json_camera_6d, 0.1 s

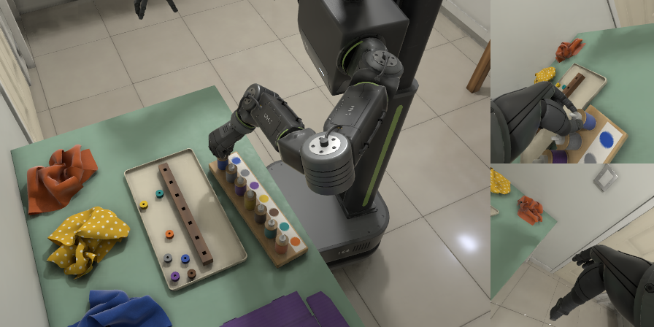R -248 -429 1361, 0 61 79, -96 23 -17, 81, tips 13 -10 103, 18 89 104, 3 90 105, -11 90 102, -24 88 86. L -60 -28 1256, 0 61 79, 97 -20 16, 7, tips 13 -25 105, 13 -52 105, 6 -38 52, -9 -36 47, -18 -35 43. Base. Camera 1065, 0 -61 -79
{"right": {"position": [-0.248, -0.429, 1.361], "rotation": [0.288, 0.759, -0.584, -0.958, 0.229, -0.175], "gripper": 0.081, "thumb": [0.013, -0.010, 0.103], "index": [0.018, 0.089, 0.104], "middle": [0.003, 0.090, 0.105], "ring": [-0.011, 0.090, 0.102], "little": [-0.024, 0.088, 0.086]}, "left": {"position": [-0.060, -0.028, 1.256], "rotation": [-0.259, -0.764, 0.591, 0.966, -0.204, 0.159], "gripper": 0.007, "thumb": [0.013, -0.025, 0.105], "index": [0.013, -0.052, 0.105], "middle": [0.006, -0.038, 0.052], "ring": [-0.009, -0.036, 0.047], "little": [-0.018, -0.035, 0.043]}, "base": [0.000, 0.000, 0.000]}

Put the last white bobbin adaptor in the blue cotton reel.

{"right": {"position": [-0.249, -0.429, 1.361], "rotation": [0.288, 0.759, -0.583, -0.958, 0.228, -0.176], "gripper": 0.081, "thumb": [0.013, -0.010, 0.103], "index": [0.018, 0.089, 0.104], "middle": [0.003, 0.090, 0.105], "ring": [-0.011, 0.090, 0.102], "little": [-0.024, 0.088, 0.086]}, "left": {"position": [-0.061, -0.034, 1.246], "rotation": [-0.272, -0.760, 0.590, 0.962, -0.216, 0.166], "gripper": 0.019, "thumb": [0.013, -0.015, 0.104], "index": [0.012, -0.064, 0.105], "middle": [0.006, -0.037, 0.056], "ring": [-0.009, -0.034, 0.049], "little": [-0.018, -0.034, 0.046]}, "base": [0.000, 0.000, 0.000]}
